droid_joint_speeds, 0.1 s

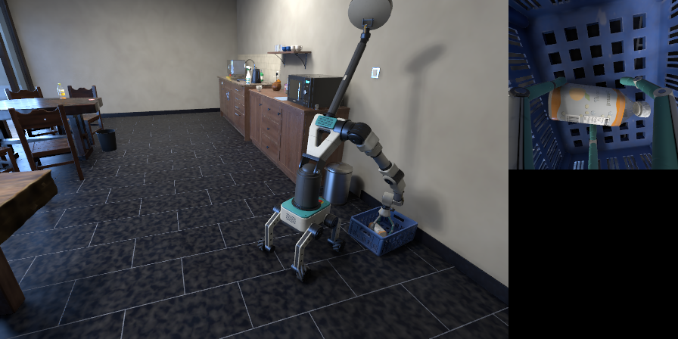R joints 67 31 -82 37 -104 41 -28, 605 -306 59, 1 0 -100, -79 -61 0, 121, tips 0 -67 199, 58 33 199, -58 33 199. Torso joints 25. Base. Camera -1274 -912 1314, 61 69 -40, 75 -66 1

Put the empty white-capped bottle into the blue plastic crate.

[0.22, 0.49, -0.14, 0.96, -0.27, 0.29, 0.62, 0.30, 0.000, 0.000, 0.000, 0.000, 0.000, 0.000, 0.000, 0.000, 0.000, 0.000, 0.000, 0.000, 0.00]
